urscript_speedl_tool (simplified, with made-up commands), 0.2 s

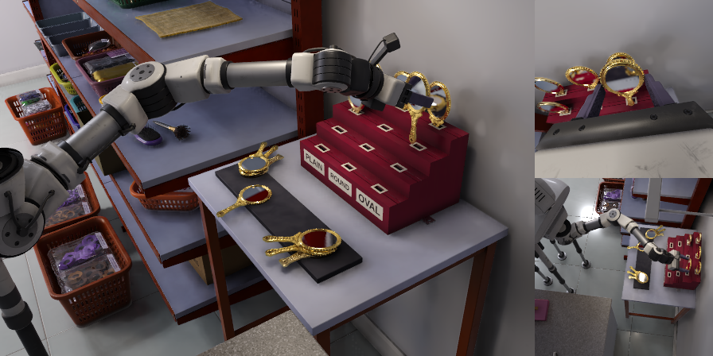R 259 463 980, 77 47 44, 50 -1 -87, 70. Base. Camera 738, -4 55 84, 100 8 0

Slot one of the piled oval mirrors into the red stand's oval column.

speedl(in_tool([0.018, 0.006, 0.046, 0.00, 0.00, 0.00]), a=5)
rq_move(110)
set_base([0.000, 0.000, 0.00])
